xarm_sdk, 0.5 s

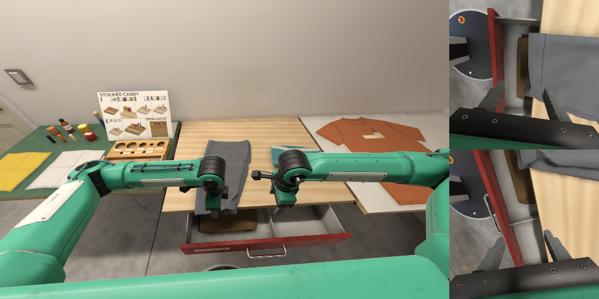R 374 -207 292, 0 0 -100, 100 -7 0, 69. L 385 11 274, 1 0 -100, 99 -13 1, 69. Base. Camera 136 -6 820, 70 -4 -71, -6 -100 0
right.set_servo_cartesian([373.7, -207.0, 292.0, -179.9, 0.0, 85.8])
right.set_gripper_position(536)
left.set_servo_cartesian([384.8, 10.8, 273.6, 179.6, 0.2, 82.6])
left.set_gripper_position(533)
base.move(0.0, 0.0, 0.0)

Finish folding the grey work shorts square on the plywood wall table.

right.set_servo_cartesian([378.6, -172.2, 267.5, -188.8, -1.2, 87.4])
right.set_gripper_position(559)
left.set_servo_cartesian([388.3, 30.8, 254.0, 170.8, 2.4, 83.0])
left.set_gripper_position(563)
